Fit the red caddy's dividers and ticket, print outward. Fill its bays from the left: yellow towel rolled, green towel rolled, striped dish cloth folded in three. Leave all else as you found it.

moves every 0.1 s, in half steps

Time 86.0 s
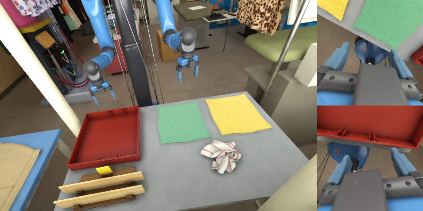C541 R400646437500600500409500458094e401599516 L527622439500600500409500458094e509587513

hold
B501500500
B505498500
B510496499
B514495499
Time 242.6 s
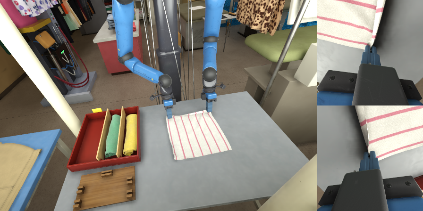C541 R497673416503597475510475404003e437598481 L558673422503597476491524597002e575597511

R497510520510500502529 L498508521508500501530
R496504516512500502500 L499504515510500502500
R499502515512500502527 L499502515513500501517
R498502521512500502500 L498502521513500501500
R497502531513500501500 L495502530512500502500
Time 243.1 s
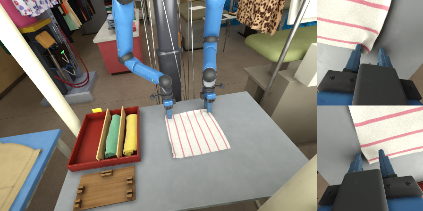C541 R496675421501599485510485402039e437598481 L557675427502599485490515598040e575597511

R495500541511500500500 L495500541512500502500
R494494543510500502500 L496494544511500500500
R497476525510500502500 L497476525511500500500
R501458496511500500500 L499458497508500501500
R508454462508500501500 L500454461506500500500
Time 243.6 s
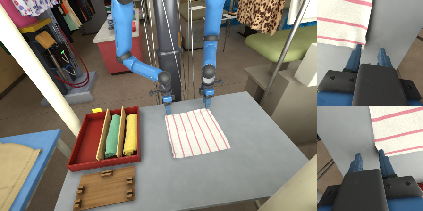C541 R495670428501600495510495401039e436597482 L556670434501600494490506599040e576596513

R514460437506500500500 L501462436506500500500
R517470421 L500470416506500500500
R520478415504500501500 L500476412506500500500
R515484433 L499482431
R510488457502500501500 L499490457502500501500
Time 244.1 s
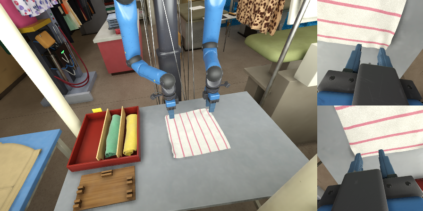C541 R500662408501600499510499401039e451602473 L556662414500600500490500600040e570602493

R505494482 L501494481
hold
hold
hold
hold
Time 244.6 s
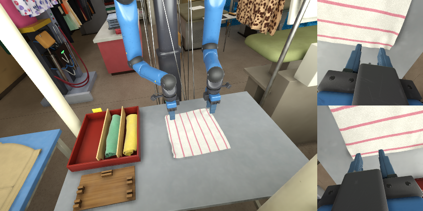C541 R500661406500600500511499401039e453602471 L556661412500600500490500600040e569603491

hold
hold
L498500499
hold
L500500500
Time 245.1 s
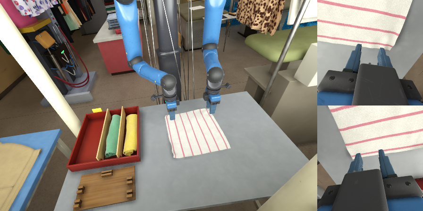C541 R500661406500600500510499401039e453602471 L556661412500600500490500600040e569603490

hold
hold
R498514495 L499514497500498500500
R497530490 L498530495
R498548484502498501500 L497548490500496500500
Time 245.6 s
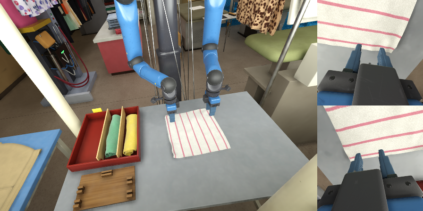C541 R500666405500600500511500401039e454603470 L556666411500600500489500599040e569603490

R497562480501496503500 L496562488
R498558484 L497560490500496500500
R498546493498498499490 L500546496498498499490
R499526497 L500526500
R500506500498500499481 L499508502500500500480
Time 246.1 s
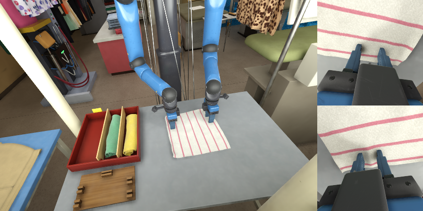C541 R499677402500600500513500401024e456603467 L555677409501600499487501599040e568603486

hold
R500506500502500501490 L500506500502500501490
L501506498502500501490
R500506500502500501494 L503506499502500501490
R500506500503500499495 L502506501502500501490
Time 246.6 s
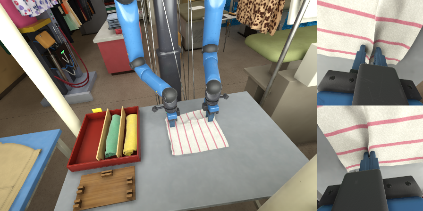C541 R499677402499600500513500401002e457603467 L555677409500600501487499599020e568603486

R500506500503500499495 L500506500502500501490
L499506502502500501493
L501506503502500501495
L501506503502500501495
L499506502502500501495
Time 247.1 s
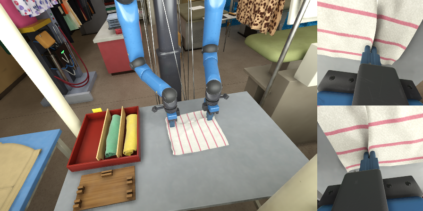C541 R499677402500600501513501401002e457603467 L555677409500600501487499599003e568603485

hold
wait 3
R498496499500500500500 L501496498500500500500
R499482497498500499500 L501482496497500501500
R501456492494500500500 L502456490492500499500
R504434489489500500500 L502434488490500498500
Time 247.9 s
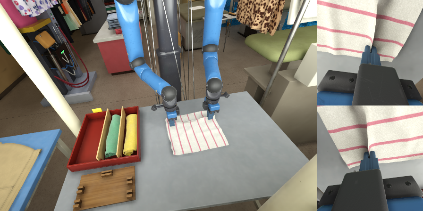C541 R499673401500600499513499401002e456603468 L556673408500600498487502599002e569603487

R509424482485504499500 L508424479487504499500
R514422475484506498500 L517422466484506498500
R523424468483508500500 L526424450482508497500
R530426462481510499500 L530426439481510499500
R531428458479512498500 L533428436481512499500
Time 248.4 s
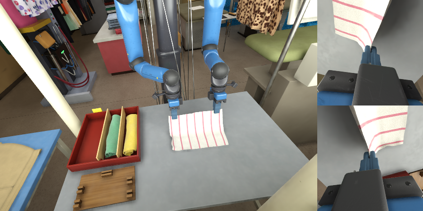C541 R504651393500599483506483402002e456603467 L561651397501598483493517598002e568603486

R533428459479514498500 L535428436479512498500
R536428462478514500500 L535428436478514500500
R539428466478514500500 L539428438478514500500
R543428467478514500500 L541428439478514500500
R545430468478516502500 L543430439478516500500
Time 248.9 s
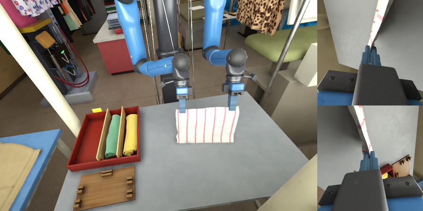C541 R514631383497593463494463407002e463603458 L571631379497593463506537593002e567603476

R549432472480516503500 L547432439478516500500
R553434473480516503500 L549434440478516502500
R561436476479518505500 L555436442477518504500
R565440482479520505500 L558440445479520505500
R568446485479520505500 L560446450481518504500
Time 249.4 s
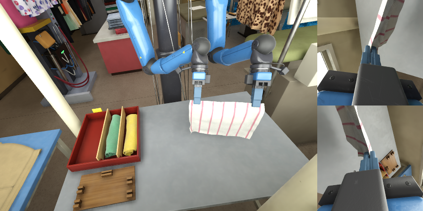C541 R530613376486584447480445419002e480601447 L585613363486584447519555581002e573602462

R564454488481516504500 L556452455481516504500
R548466493486512503500 L543466467486512503500
R528478494491508501500 L525478480490508503500
R511490498 L510488491
L501496498
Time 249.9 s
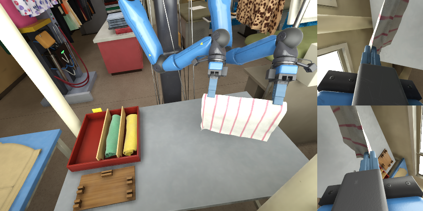C541 R542605374478577440474436428002e492597443 L595605355478577440526564572002e579599454

hold
hold
hold
R501500498499500502500
hold
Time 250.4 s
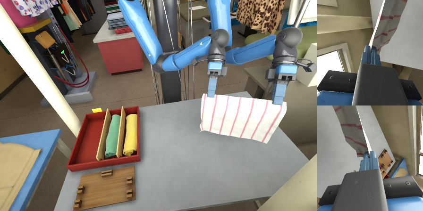C541 R541605374478577440474436428002e492597443 L595605355478577440525564572002e579599454

L501500503
hold
hold
hold
hold
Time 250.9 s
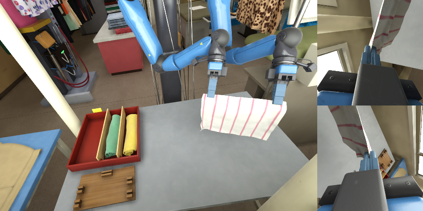C541 R541605374478577440474436428002e492597443 L595605355478577440525564572002e579599454

hold
B500500498
B499498490
B498496477
B497493463
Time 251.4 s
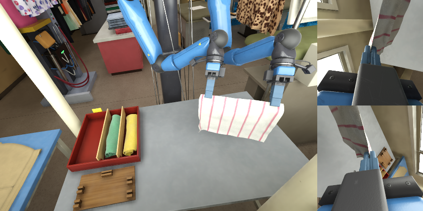C541 R537605373475577441472436429002e489597444 L590605353476577440528564571002e577599452

B496491451
B495489442
B494488435
B494487430
B493487427
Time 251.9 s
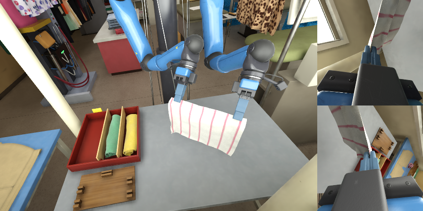C541 R503605372463577448456436437002e473597452 L550605340463577447543564563002e560599440

R501498503 B493487428
B494488431
B495489438
B495490447
B496492458
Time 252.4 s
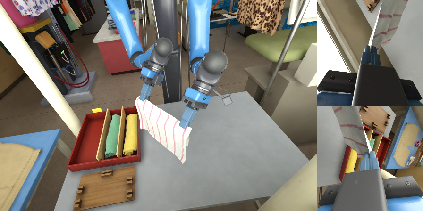C541 R467605380451577458442436449002e458597465 L505605338452577458558564551002e540599432

B498495471
B499498484
B500499492
B502499487
B504497474
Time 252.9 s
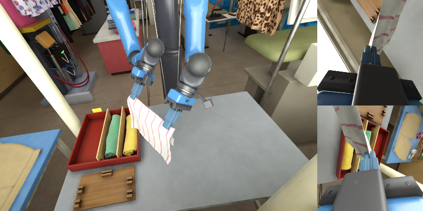C541 R458605384448577462439436454002e455597469 L493605338448577462561564546002e533599430

B506496460
B508495449
B509494440
B509493433
B510493429
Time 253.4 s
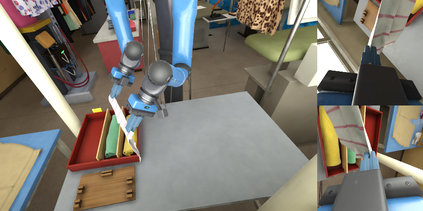C541 R431605391442577474430436467002e446597475 L455605340442577473569564533002e514599421

B510493428
B510493430
L499498502 B509493434
B508494442
B507495451
